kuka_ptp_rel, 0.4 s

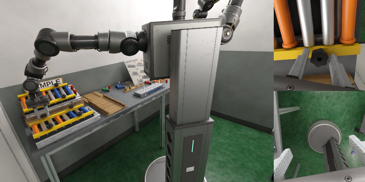R joints 170 33 -147 144 -44 38 -138, 317 -283 423, 0 0 -100, -62 -78 0, 110. L joints 25 100 -81 66 -39 28 87, 149 829 102, 0 0 -100, -27 96 0, 39. Torso joints 806. Base. Camera -682 345 525, 92 -13 -38, -17 -98 -7

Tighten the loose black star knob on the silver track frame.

R: PTP_REL {A1 0.00, A2 0.05, A3 -0.05, A4 -0.01, A5 -0.04, A6 -0.01, A7 -0.08}
L: PTP_REL {A1 2.16, A2 -0.05, A3 -1.29, A4 -0.03, A5 -0.81, A6 -0.32, A7 12.72}
L: GRIP(0.0)
